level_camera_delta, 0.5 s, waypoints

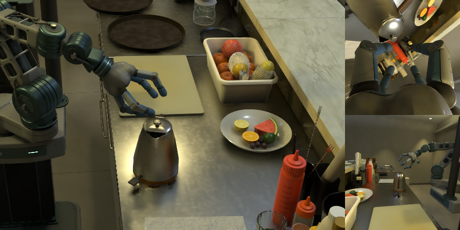R -14 903 1400, 80 60 -6, 60 -80 -4, 74, tips 0 -47 158, 46 0 157, 0 46 157, -46 0 157. Camera 1169, 3 56 83, 100 -5 0

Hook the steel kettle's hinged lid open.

R512511492500502500501t500500499i500500500m500500500r500500500
